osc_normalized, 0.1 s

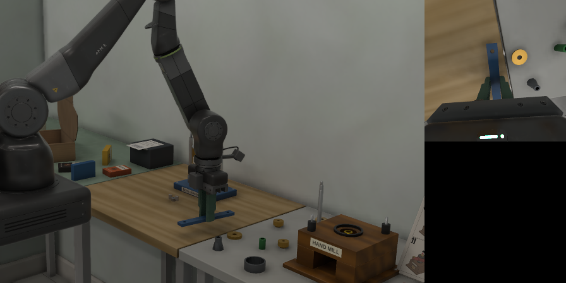R 433 -235 46, 0 0 -100, -15 -99 0, 20. Base. Camera -674 -1419 658, 66 70 -25, 73 -68 3

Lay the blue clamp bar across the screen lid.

[0.029, 0.036, 0.133, 0.003, 0.001, 0.177, 1.00, 0.000, 0.000, 0.000]
